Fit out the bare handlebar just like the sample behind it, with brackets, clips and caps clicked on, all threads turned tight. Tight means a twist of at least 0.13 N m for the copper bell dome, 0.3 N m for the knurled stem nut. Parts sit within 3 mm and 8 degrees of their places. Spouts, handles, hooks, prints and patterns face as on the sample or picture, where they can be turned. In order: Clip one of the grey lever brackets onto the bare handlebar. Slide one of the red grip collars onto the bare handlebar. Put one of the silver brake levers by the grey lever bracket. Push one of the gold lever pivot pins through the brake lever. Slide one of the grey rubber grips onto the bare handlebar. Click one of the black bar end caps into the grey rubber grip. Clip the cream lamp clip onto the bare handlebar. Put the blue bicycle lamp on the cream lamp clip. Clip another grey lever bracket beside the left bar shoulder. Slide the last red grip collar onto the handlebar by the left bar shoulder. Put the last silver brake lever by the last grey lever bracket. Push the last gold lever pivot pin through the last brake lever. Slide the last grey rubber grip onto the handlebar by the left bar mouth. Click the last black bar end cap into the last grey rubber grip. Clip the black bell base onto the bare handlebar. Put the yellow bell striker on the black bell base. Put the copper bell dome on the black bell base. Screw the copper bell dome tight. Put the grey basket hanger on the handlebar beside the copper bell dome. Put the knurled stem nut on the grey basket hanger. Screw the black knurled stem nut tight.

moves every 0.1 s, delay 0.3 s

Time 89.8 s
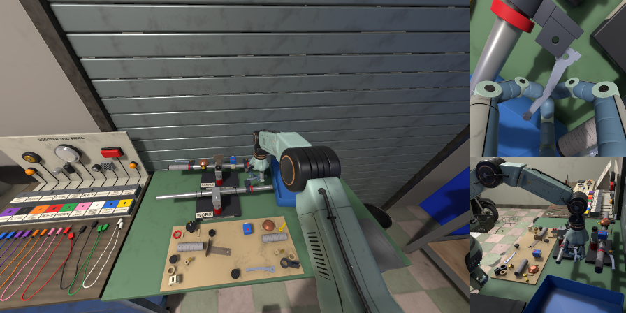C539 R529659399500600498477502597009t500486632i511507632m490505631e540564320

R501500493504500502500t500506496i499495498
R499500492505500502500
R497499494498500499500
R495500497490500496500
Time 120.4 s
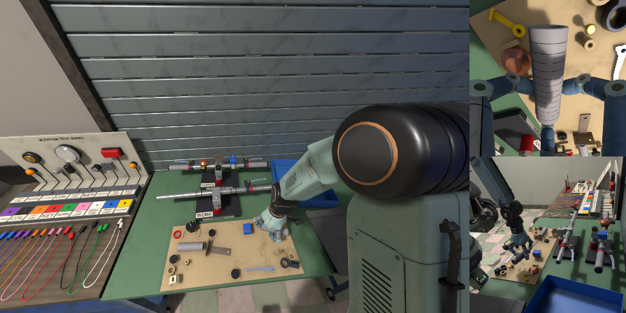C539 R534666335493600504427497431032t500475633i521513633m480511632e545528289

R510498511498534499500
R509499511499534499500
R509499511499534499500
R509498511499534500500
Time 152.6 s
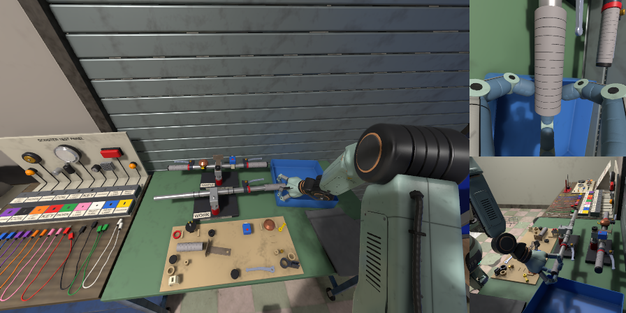C539 R557660386462567563538450577031t500475630i514516632m479511632e565542304

R491498500506500501500
hold
R492498499
R492498499499499501500
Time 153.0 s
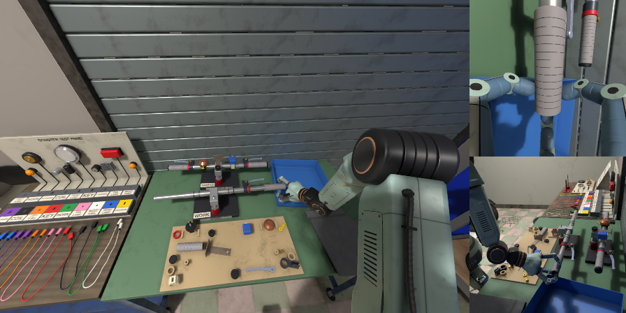C539 R557659386461552576540435565030t500475629i514516632m480511632e568546307

R491499499493499500500
R491499498486499500500
R491499498482499499500
R491500498481499499500
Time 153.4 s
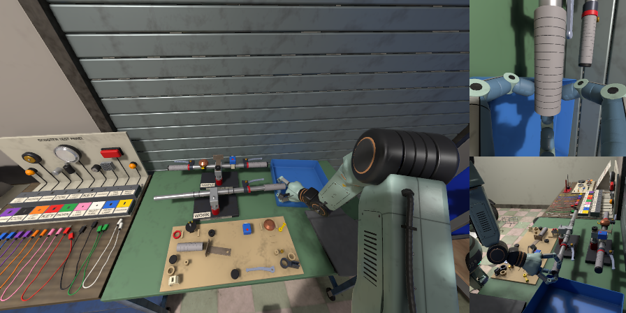C539 R556659386461553575539436566030t500475630i514516632m480511632e568546307

R490500498480500499500
R490500498480500499500
R490500498481499499500
R490500497481499499500
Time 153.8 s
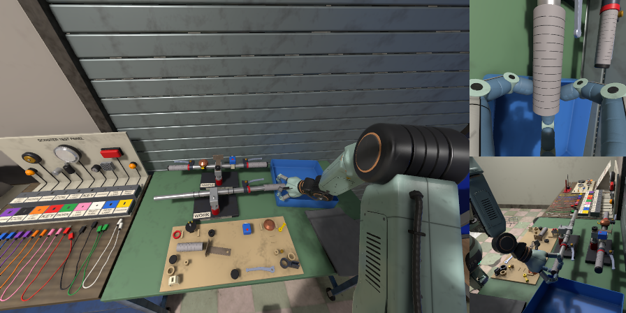C539 R556660386462572559538454580030t500474632i514515630m481512631e565542304

R490500497480499498500
R490501497479499499500
R491501497479500499500
R491500497479500498500
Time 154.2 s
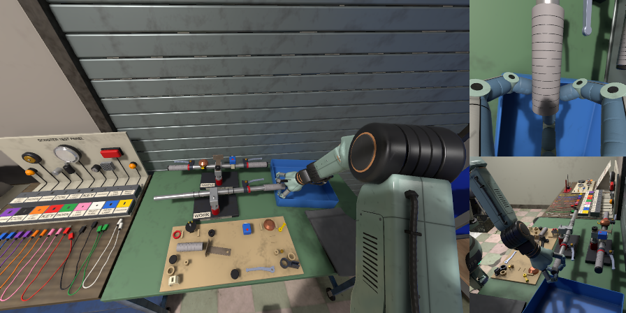C539 R556660386465585540537473589029t500474632i514514630m482513630e563542304

R491500496479500498500i486486488m520486487
R491501497479500499500
R491500497479500499500
R492500498479500498500
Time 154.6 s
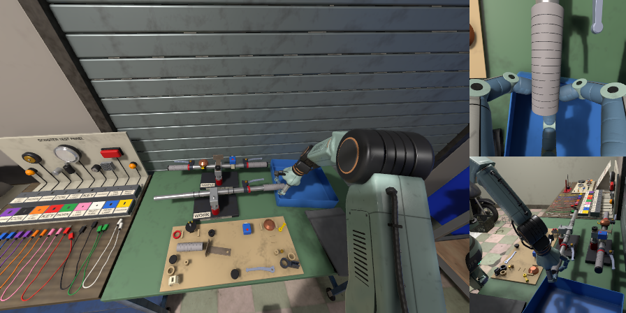C539 R556661385468594512537501593029t500474632i514514629m482513629e562547309

R492499498479500498500
R493499498481500498500
R494499498487500499500
hold
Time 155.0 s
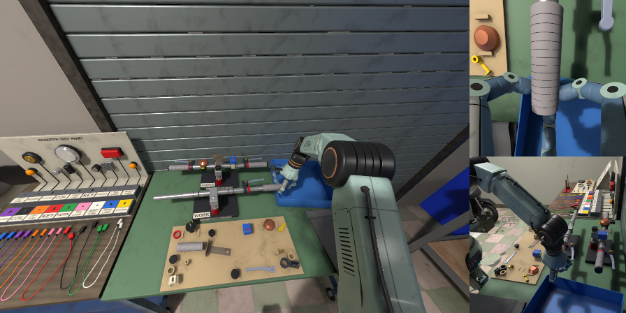C539 R556661383472595484537526589028t500473632i514513629m483512630e561559317

hold
hold
R494499500507500502500
R494500500515500503500
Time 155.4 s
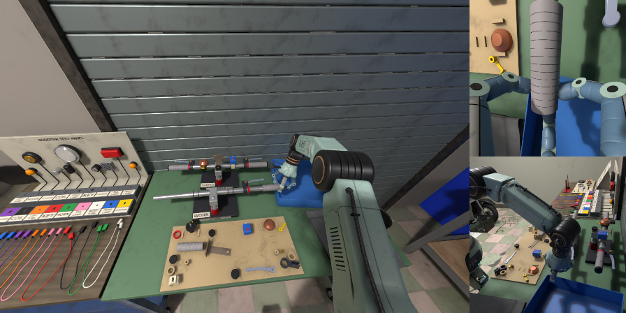C539 R556661383473592471538538585028t500473633i514512629m484512629e561569322

R494499499518500503500
R494499499519500503500
R494499500519500503500
R494499499519500503500
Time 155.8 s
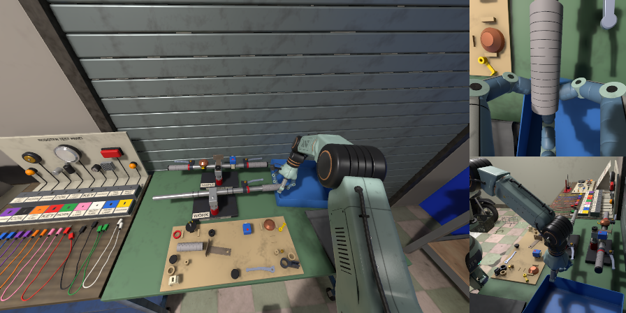C539 R555661383471595484537526589028t500473631i514513630m483511630e561562319

R494499499520500503500t500512495i485485485
R494499499520500503500
R494498499520500503500t500511496i485484483m521490486
R494498499520500503500
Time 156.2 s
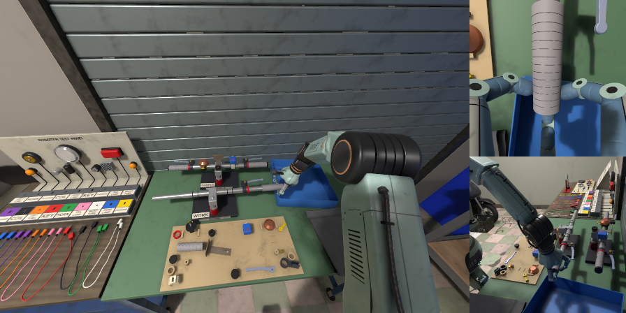C539 R554661384468594510536502593028t500474630i514514632m482510630e561550311

R494499499520500503500
R494499498520500503500
R494499498520500503500i484484482m521492486
R494498499520500502500
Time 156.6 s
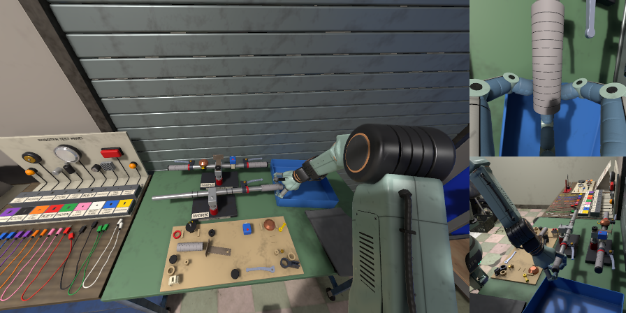C539 R554661385465586536537477590028t500474630i514514632m482510630e562543305

R494498499520499502500
R494498499521499503500t500510496i484483481
R494498499521500503500m522493486
R494498499520500502500
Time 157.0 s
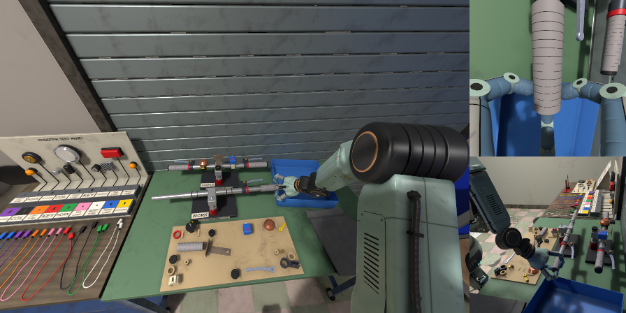C539 R553660385463574556538457582028t500475630i514514632m482509630e563541304

R495498499513499501500i484483480
R496499499506499501500
hold
Rt500510497m522495487
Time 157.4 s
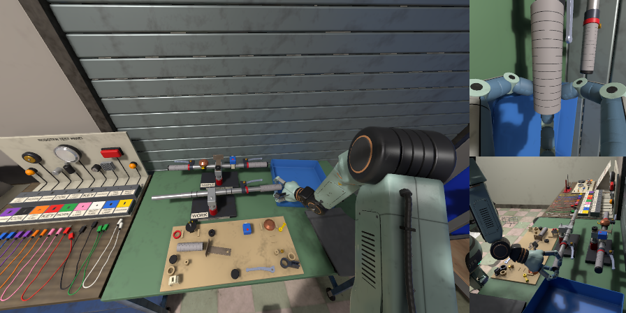C539 R552659386461553575540436566027t500475631i515514632m483509630e565545306

R496500499500499500500
R496500499493499500500
R495501499486499499500t500509497i483483479
R495500500482499498500
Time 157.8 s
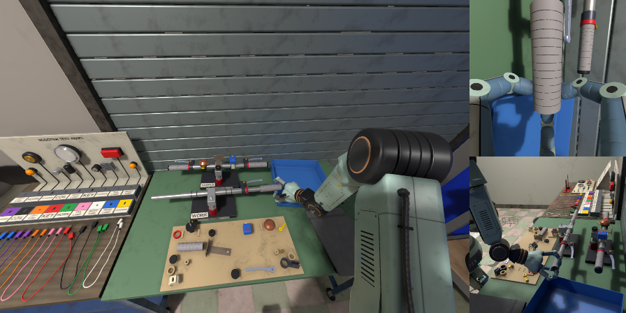C539 R552659386461551576540435565027t500475631i515513632m483509629e566546307

R495500500481499498500m520495488
R495501500481499498500t500511495i483484482
R495501500481499498500t500512493
R495500500480500498500
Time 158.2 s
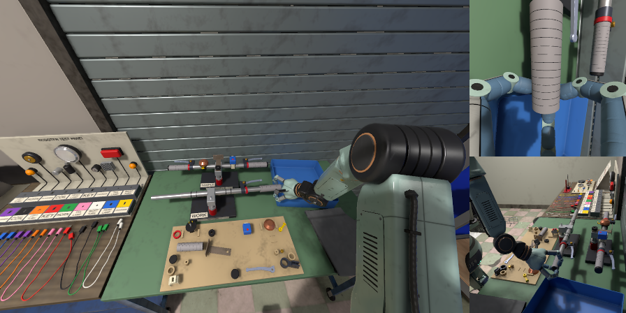C539 R552660385462567563539450577027t500473633i515512630m485510629e564542305

R495500500480500498500
R495500499481499497500i484486485m517494490
R495500499480499498500
R495500499479500498500t500515490i484487486m516494492
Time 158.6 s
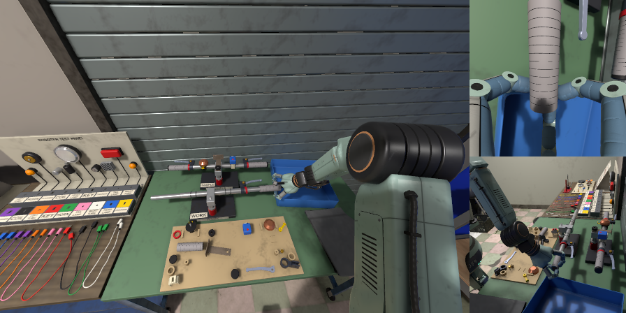C539 R552660385464583542538472588027t500472635i515511628m486510628e562541304

R496500499479500498500
R495499499479500498500t500515489i485487487m514494493
R495498499481500498500
R496498499487500498500t500516488m513494494
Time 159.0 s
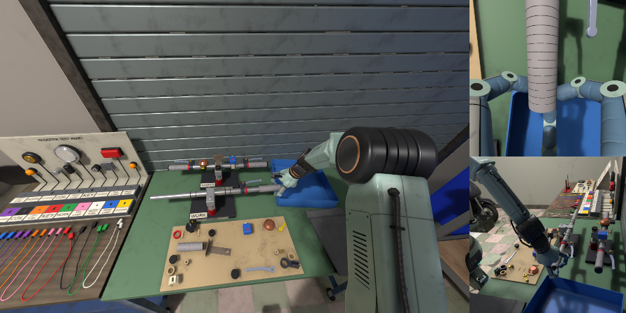C539 R552661384467593517537496593025t500471635i514510627m488511627e560545308

hold
hold
R498498499t500513491i488490491m509495496
R499498499t500505497i496496497m503498499
